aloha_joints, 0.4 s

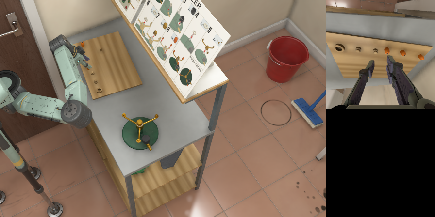R joints 67 105 -72 141 -90 80 -96, 612 53 95, 43 7 -90, 7 99 10, 32. Torso joints 584. Base. Camera 175 -1109 1601, 33 41 -85, 80 -60 2
[1.175, 1.836, -1.251, 2.464, -1.577, 1.392, -1.679, 0.27, 0.584, 0.000, 0.000, 0.000]

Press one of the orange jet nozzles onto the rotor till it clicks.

[1.084, 1.831, -1.345, 2.458, -1.642, 1.355, -1.891, 0.27, 0.584, 0.000, 0.000, 0.000]
